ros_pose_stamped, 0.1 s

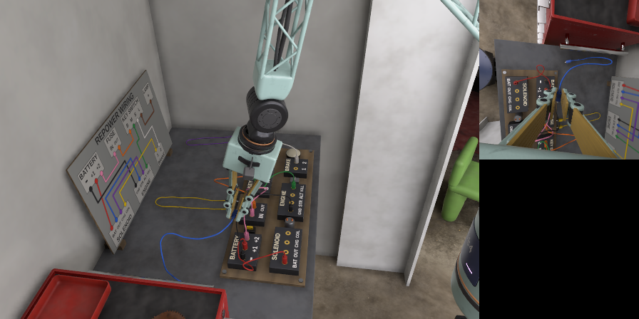R 725 -51 227, 26 1 -96, 96 -11 26, 13. Base. Camera 528 738 1027, 17 -77 -61, -98 -18 -6
pose: {position: {x: 0.7253, y: -0.0506, z: 0.2271}, orientation: {x: 0.738, y: 0.661, z: 0.101, w: 0.087}}
gripper: {position: 0.0128}
base: {forward: 0.0000, left: 0.0000, turn_left: 0.000}

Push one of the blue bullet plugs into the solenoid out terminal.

pose: {position: {x: 0.6759, y: -0.0646, z: 0.2267}, orientation: {x: 0.719, y: 0.673, z: 0.156, w: 0.081}}
gripper: {position: 0.0000}
